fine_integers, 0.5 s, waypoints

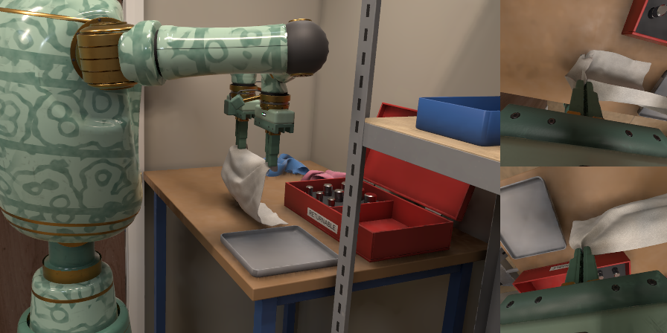R 430 -104 155, 0 0 -100, 1 100 0, 3. L 432 80 155, 0 1 -100, 0 -100 -1, 3. Base. Camera -109 -1181 449, 40 88 -25, 91 -40 5
43011,-10391,15538,141,31408,-74,278,43184,8026,15467,-31352,-33,36,293,0,0,0

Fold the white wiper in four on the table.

39244,-10433,12049,137,31428,-96,508,39310,8080,12045,-31341,-41,78,546,-4,6,0
